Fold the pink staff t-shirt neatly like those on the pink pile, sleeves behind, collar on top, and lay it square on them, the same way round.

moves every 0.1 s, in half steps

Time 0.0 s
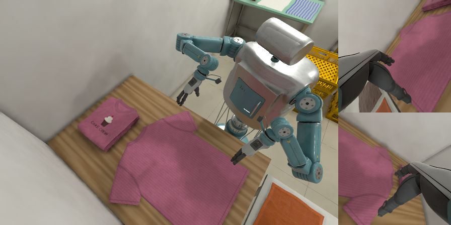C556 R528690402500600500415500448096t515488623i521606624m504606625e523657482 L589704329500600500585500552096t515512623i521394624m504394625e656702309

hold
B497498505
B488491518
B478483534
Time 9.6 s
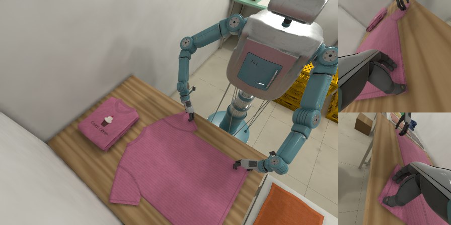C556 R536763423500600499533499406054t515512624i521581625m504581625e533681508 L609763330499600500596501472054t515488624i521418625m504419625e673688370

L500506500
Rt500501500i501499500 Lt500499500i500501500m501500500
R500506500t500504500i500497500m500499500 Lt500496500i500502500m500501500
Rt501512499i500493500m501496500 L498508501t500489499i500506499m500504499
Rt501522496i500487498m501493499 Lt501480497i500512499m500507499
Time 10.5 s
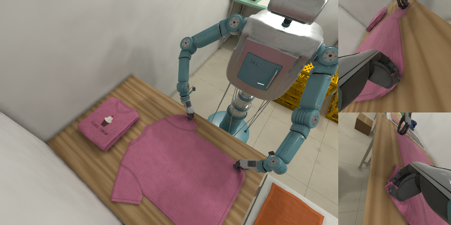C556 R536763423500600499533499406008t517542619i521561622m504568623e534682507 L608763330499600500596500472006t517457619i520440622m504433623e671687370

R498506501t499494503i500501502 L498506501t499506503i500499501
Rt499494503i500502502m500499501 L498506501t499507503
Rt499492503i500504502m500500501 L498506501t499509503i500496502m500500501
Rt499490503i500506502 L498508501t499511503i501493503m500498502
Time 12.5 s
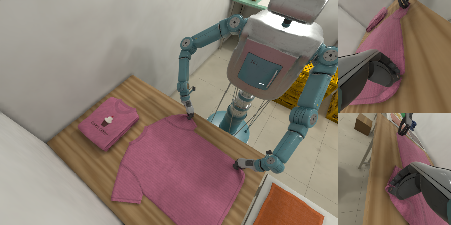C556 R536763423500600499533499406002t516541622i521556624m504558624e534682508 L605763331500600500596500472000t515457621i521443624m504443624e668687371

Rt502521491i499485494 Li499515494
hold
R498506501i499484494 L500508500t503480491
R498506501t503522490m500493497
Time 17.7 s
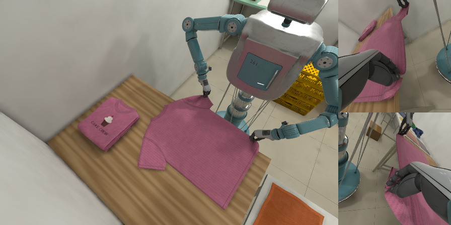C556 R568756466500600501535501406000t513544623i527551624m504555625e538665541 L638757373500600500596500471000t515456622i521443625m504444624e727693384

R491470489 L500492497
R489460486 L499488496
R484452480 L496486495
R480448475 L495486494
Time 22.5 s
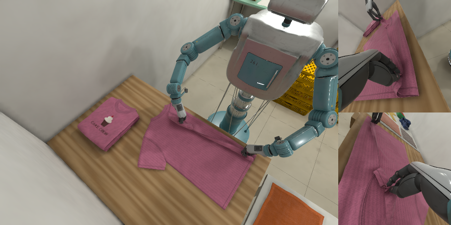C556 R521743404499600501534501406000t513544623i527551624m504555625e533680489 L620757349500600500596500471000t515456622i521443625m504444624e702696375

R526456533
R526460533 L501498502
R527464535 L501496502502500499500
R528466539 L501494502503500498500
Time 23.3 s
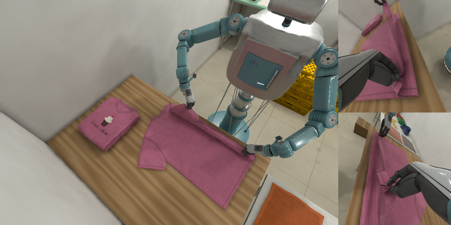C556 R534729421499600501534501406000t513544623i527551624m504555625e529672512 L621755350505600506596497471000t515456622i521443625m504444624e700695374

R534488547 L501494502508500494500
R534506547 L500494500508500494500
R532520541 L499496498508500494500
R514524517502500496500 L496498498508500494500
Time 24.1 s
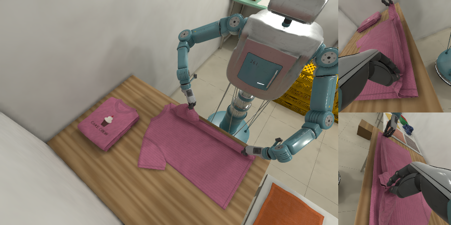C556 R535735422503600504535502406000t513544623i527551624m504555625e530673514 L620755349513598517595492471000t515456622i521443625m504444624e693693372

R454520442504500499500 L495504494506500495500
R459524448506500498500e501512430 L494504492506500495500
R467530455505500496500 L495506491508500494500
R471536459503500498500 L495506491509500493500
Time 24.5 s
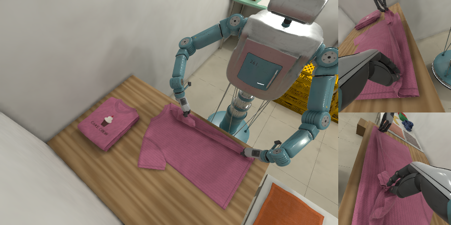C556 R527741412505600507535505406000t513544623i527551624m504555625e531677499 L619756348517596522595490470000t515456622i521443625m504444624e688692371

R472542464503500498500 L495506494509500493500
R474546467506502498500 L495506494509500493500
R478550472506502498500 L495508494509500493500
R483548478503500498500 L495508494508500494500
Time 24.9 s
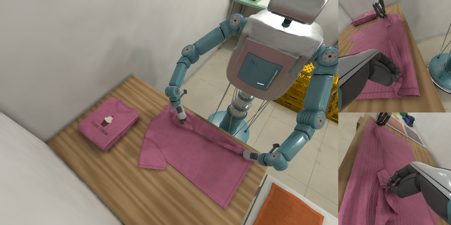C556 R522750405508599511535507407000t513544623i527551624m504555625e535681485 L618757347522593529594487469000t515456622i521443625m505444624e679689370

R486542485503500498500 L496508495505500493500
R491534492 L498506497
R495524494503500500500 L498504497502500499500
R498514497
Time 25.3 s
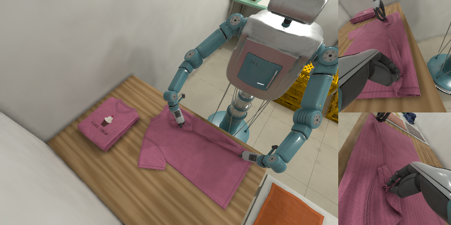C556 R520757403509599513535509407000t513544623i527551624m504555625e539682475 L618758346524592531594486469000t515456622i521443625m505444624e673687369

R499504498
hold
hold
hold
R495500494495500504500
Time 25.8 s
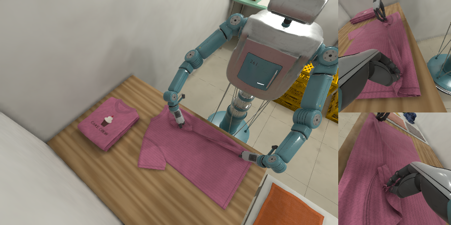C556 R520757403509599512535509407000t513544623i527551624m504555625e540682474 L618758346524592531594486469000t515456622i521443625m505444624e673687369

R489500486489500509500 L499500498498500501500
R486500483486500511500
R486500483487500510500 L499500498498500501500
R491500489
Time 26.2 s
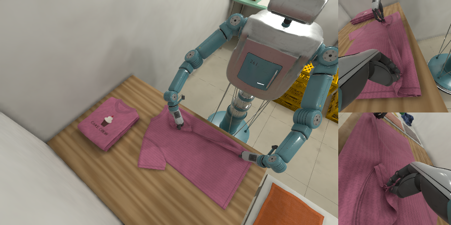C556 R517757400502600504535503406000t513544623i527551624m504555625e540683475 L618758346523593530594486469000t515456622i521443625m505444624e673687369

hold
hold
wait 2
Rt504514493i493493496m500497497 Lt503488495i499510496m500502499
Rt502494500i495507500m500509500 Lt501507501i500496500m500491501
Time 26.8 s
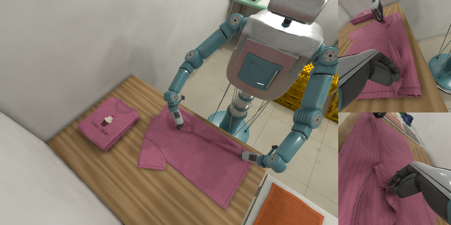C556 R517757399502600504535503406000t512544622i524553625m504556624e540683475 L618758346523593530594486469000t514456622i521443625m504443624e673687369

Rt502478502i496520501m500516501 Lt501522502i500484500m500486501
Rt504475502i498520501m501515501 Lt501526502i500482500m500485501
Rt502481501i498516500m500512500 Lt500518502m500489501
Rt500492500i499507500m500505500 Li500495500m500495500
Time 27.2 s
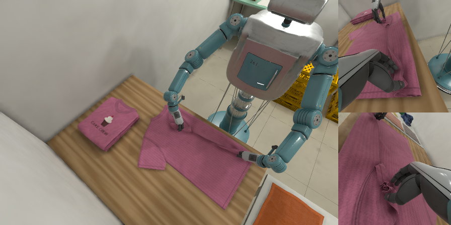C556 R517757399502600504535503406039t515520624i521574625m504573625e540683475 L618758346523593530594486469039t515480625i521426625m504427625e673687369

Rt500498500i500502500 Lt500502500
hold
hold
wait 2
R498494497498500501500t500499500i500501500m500502500 L499494498497500502500t500501500i500499500m500498500
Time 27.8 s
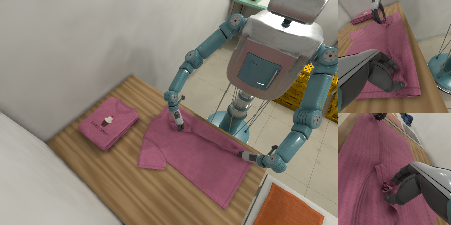C556 R517757399502600504535503406041t515519624i521575625m504574625e540683475 L618758346523593530594486469041t515481624i521425625m504426625e673687369

R496486495t500497500i500503500m500503500 L496486495495500504500t500503500i500497500m500496500
R494474492497500502500t500496500i500504500m500504500 L495478494494500505500t500504500i500496500m500496500
R491468489497502502500t500498500i500502500 L494470489491498507500t500503500
R490462487497506502500t500497500i500503500m500503500 L492460486486496508500t500503500i500497500m500498500
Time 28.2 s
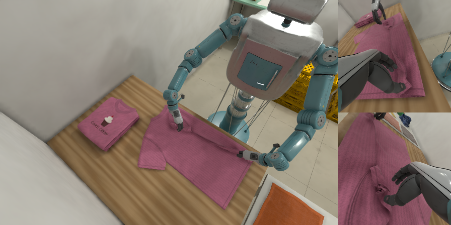C556 R515751397500600502534501406048t515516624i521578625m504578625e538682476 L616753344519595524595489471048t515485624i521422625m504422625e679688369

R490456487497512500500 L492456486486494508500m500498500
R491456489499516498500m500502500 L490454487485492510500t500502500m500498500
R491456489500518500500t500498500i500502500 L491452489485492510500t500502500i500499500m500498500
R493460491500516500500i500501500m500501500 L493456491487492510500e537492492
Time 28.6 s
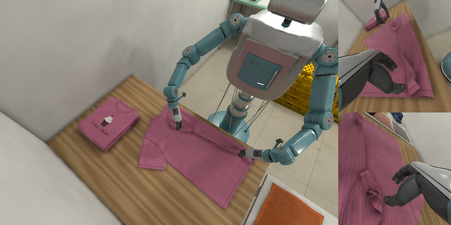C556 R513742395500600501522501403053t515513624i521581625m504580625e535679479 L614743341511598514597492477052t515487624i521420625m504419625e687688368

R495466494500514500500 L494462492489494509500
R498476497500512500500e489484511 L495470494492494506500
R499484498500508500500 L496480495494496505500
R499490498500504500500 L498490497
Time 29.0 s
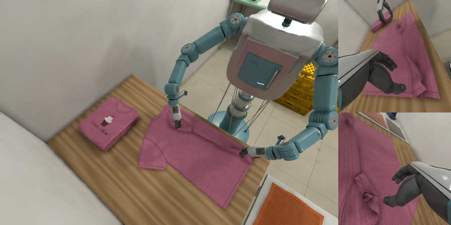C556 R513737394500600501515501401053t515513624i521581625m504581625e533676482 L613737340506599508598495481053t515487624i521420625m504419625e692687366

hold
L500500500
hold
hold
R500506500e503514500 L500506500e498510501
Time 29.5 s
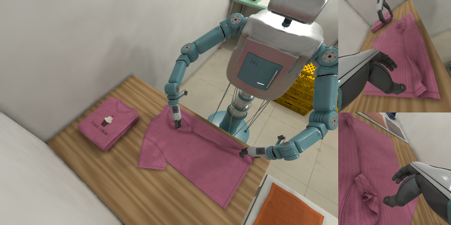C556 R513737394500600501515501401053t515513624i521581625m504581625e533676482 L613737340506599508598496481053t515487624i521420625m504419625e692687366

R500520500e507540499 L500520500e495528504
R500538500e512564499 L500538500e497548505
R500550500e513574497 L500550500e495556504
R500554500e512572496 L499552498e495558504
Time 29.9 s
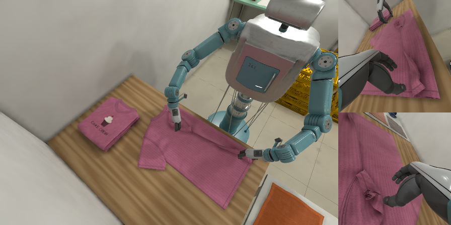C556 R513746394500600501515501401053t515513624i521581625m504581625e535687481 L613746339506599509598495481053t515487624i521420625m504419625e691695367

R500548500e509566498 L500546500e497554502
R502536499e504560499 L500536500e500550500
R500520500e501552502 L500520500e502542496
Re503530500 L500506500
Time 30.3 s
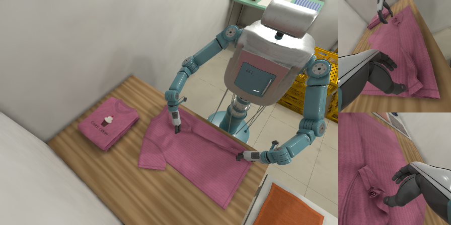C556 R513752394500600501515501401053t515513624i521581625m504581625e537700481 L613752340506599508598495481053t515487624i521420625m504419625e691706368

hold
hold
hold
hold
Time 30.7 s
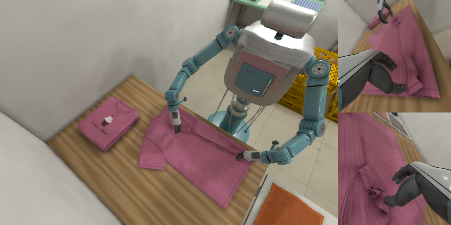C556 R513752394500600501515501401053t515513624i521581625m504581625e537701481 L613752339506599508598495481053t515487624i521420625m504419625e691707367

R504498505500498500500t500501500 L504500505498502501500t500499500i500501500m500501500
R507496509500496500500t500503500i500497500m500497500 L507498509498504501500t500497500i500502500m500502500
R514496517500494500500t500505500m500498500 L514496515497508502500t500496500m500501500
R517496522500492500500t500502500i500498500m500498500 L518496519495512504500t501490499i500506500m500502500
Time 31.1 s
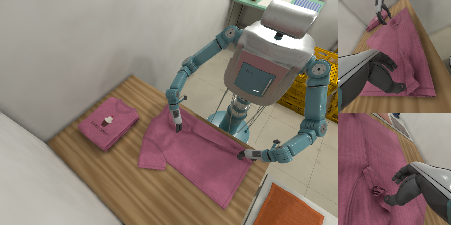C556 R515751397500600501518501402048t515516624i521578625m504579625e537702484 L615751342505600506597496477048t515484624i521421625m504420625e694707368

R519496528500490500500t500503500i500498500m500499500 L521496524494514505500t500497500i500503500m500504500
R522496531500488500500t501511498i500493499m500496499 L524496527494516505500t500493499i500504500
R525500532499486498500t500504500i500495500m500495500 L525498529494516505500t499500500i500501500m500501500
R523502533499488498500t500505500i500496500m500497500 L525500529495516507500t500498500i500504500m500505500
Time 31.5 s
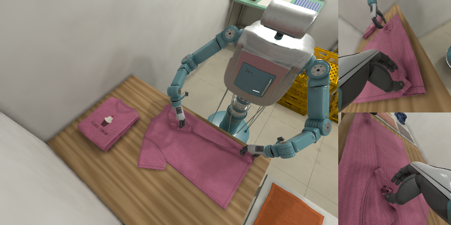C556 R520751403500600500527500404037t516522624i521573625m504575625e536703491 L620751347502600501594499466039t515479624i521426625m504424625e701708370

R524504537500490500500t499498501i500500501 L526502530498516504500t500498500i500501500m500501500
R525506539500492500500i500499500m500498500 L527506532498514501500t501490498i500506499m500504499
R522510538500494500500t500506499i500495499m500497500 L525510532500512500500t500498500i500503500m500504500
R517516532500494500500t500502500i500497500m500498500 L522514528500512500500t500498500m500502500
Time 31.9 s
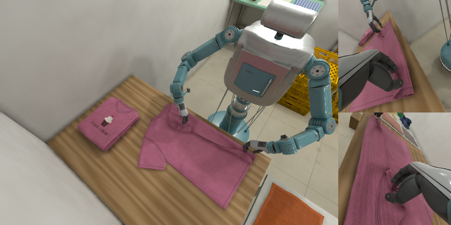C556 R524752411499600500532500405032t515524624i521570625m504572625e536704499 L625752354500600500590500457029t516474623i521430625m504429625e708708372

R512524519t500502500i500499500 L515522516t500491498i500506499m500504499
R504532505t501510498i500494499m500496499 L504530505502504499500t500502500i500499500m500500501
R499534496t500501500i500499500m500500501 L498534497t500494499i500504499m500503499
R497528490t500506499i500496500m500498500 L494530492t499506502i500498501m500500501
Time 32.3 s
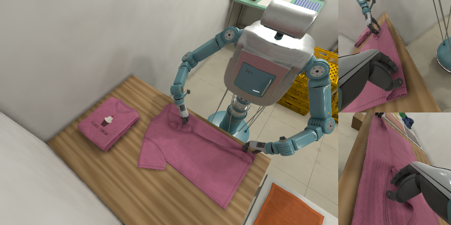C556 R525759412500600500533500406025t516529623i521567625m504571625e538706501 L626758355501600500589500454023t516470623i521433624m504431624e708710373

R494516482t499495501i500503501 L490518487t500499501i500501501m500501500
R489506476500502500500m500499500 L486508483498498501500t500506501i500497501
R485502468500504500500t500495501 L482502476498496501500
R482500464500504500500 L479502473500496500500
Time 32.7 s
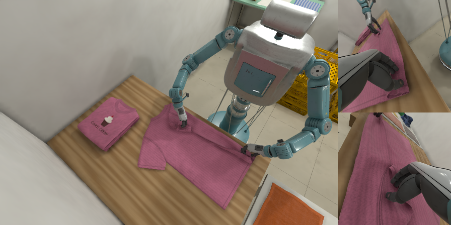C556 R523760406500600500532500405029t515525624i521569625m504570625e538706495 L623760350500600500590500456029t515475624i521431625m504431625e705710373

R478500459500504500500 L477502470500496500500
R477500457 L475500468500496500500
R477500457500504500500 L477500470500496500500
R478500459500506500500 L479500470500496500500
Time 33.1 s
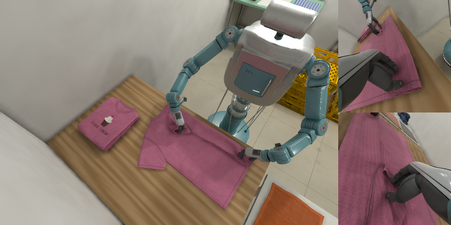C556 R518760397501600500529500404030t515525624i521569625m504570625e539705484 L618760344500600500591500458030t515476624i521430625m504431625e697710371

R481500459500508500500 L479502470500494500500
R480500458500508503500 L478500472500490500500
R480500458500510503500 L478500472500490500500
R480500458500510500500 L478500472497490500500
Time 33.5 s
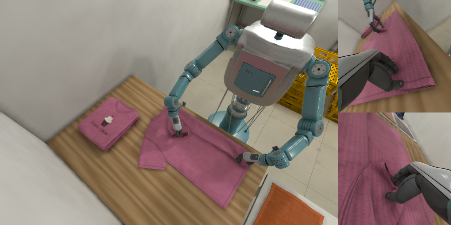C556 R514760389500600500523500403030t515525624i521569625m504570625e540702473 L613760338500600500593500464030t515476624i521430625m504431625e691708369

R479502460500510500500 L479502473497490500500
R480500465498510501500 L480502475500490500500
R484500470498510501500 L483500478500490500500
R486498475500512500500 L484498480500488500500
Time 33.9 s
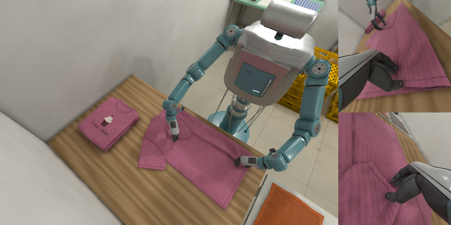C556 R510760381500600500516500401030t515525624i521569625m504570625e542696462 L609761333501600500596499471030t515476624i521430625m504431625e685707368

R488492481500518500500 L488492481498482501500
R489482486500522500500 L492482483498476501500
R490470490501524502500 L495470487500474500500
R491462492501526502500 L496462485500476500500
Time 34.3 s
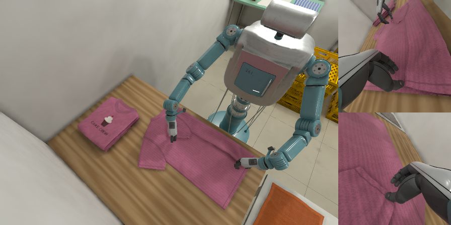C556 R507756379500600500499500400030t515525624i521569625m504570625e542695461 L607756329500600500599500487030t515476624i521430625m504431625e686706367

R492460496500524500500 L497460487500478500500
R494462499500520500500 L500460490500480500500
R496470501500514500500 L501468494500484500500
R497478500500510500500 L502478496500490500500
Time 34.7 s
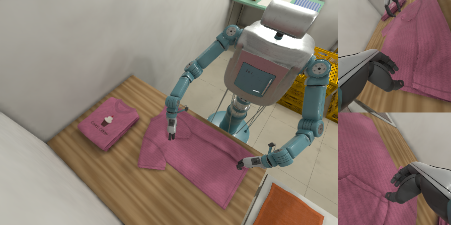C556 R506748378500600500486500401030t515525624i521569625m504570625e540696465 L607749328500600500600500501030t515476624i521430625m504431625e688705366

L500490497
R500496500 L499496498500498500500
hold
R500500500
hold
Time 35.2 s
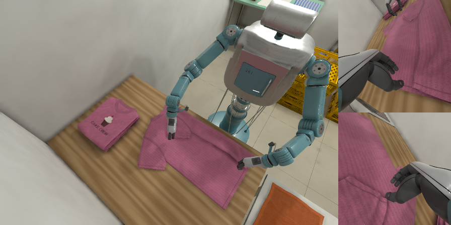C556 R506748378500600500485500401030t515525624i521569625m504570625e539696466 L607748327500600500600500502030t515476624i521430625m504431625e689705366

B503500500
B513499500
B527498501
B541497502
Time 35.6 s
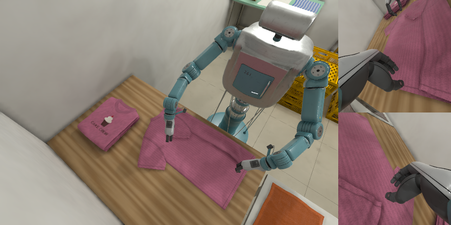C556 R501747372500600500485500401030t515525624i521569625m504570625e536695462 L602747322500600500600500502030t515476624i521430625m504431625e685705362

B551496502
B556496502
B558496502
B557496502
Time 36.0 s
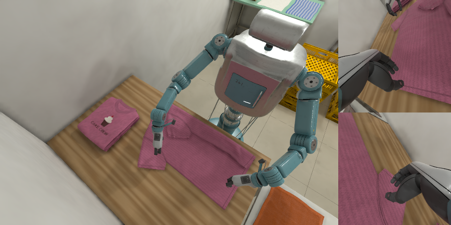C556 R484747352500600500486500401030t515525624i521569625m504570625e519695443 L586748302500600500600500503030t515476624i521430625m504431625e669705344

B553496502
B544497501
B533498501
B519498501
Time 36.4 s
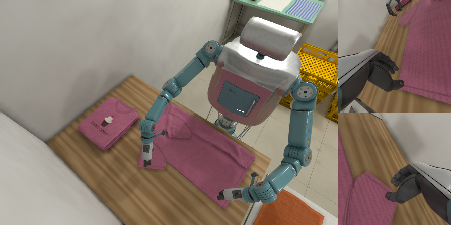C556 R472748338500600501486501401030t515525624i521569625m504570625e506695427 L574748288501600500600499503030t515476624i521430625m504431625e656705329

hold
hold
hold
hold
